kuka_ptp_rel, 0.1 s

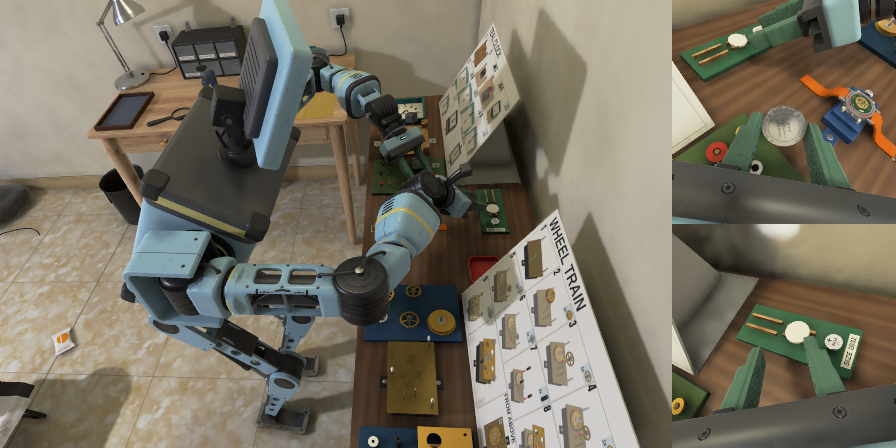R joints 123 5 -94 83 -133 49 61, 639 142 920, 64 48 -59, 59 -81 -2, 40. L joints 114 79 -84 128 -92 35 -2, 503 230 930, 52 -62 -58, -77 -64 -1, 42. Torso joints 333. Base. Camera 525 -734 1747, -20 68 -71, 98 15 -13

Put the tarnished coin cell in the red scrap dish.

R: PTP_REL {A1 -0.06, A2 1.73, A3 -0.10, A4 5.15, A5 -0.89, A6 1.96, A7 2.31}
L: PTP_REL {A1 -0.56, A2 -0.09, A3 -0.41, A4 -0.18, A5 -0.38, A6 -0.54, A7 -0.14}
L: GRIP(31.8)
SET_torso({t1 4.1})
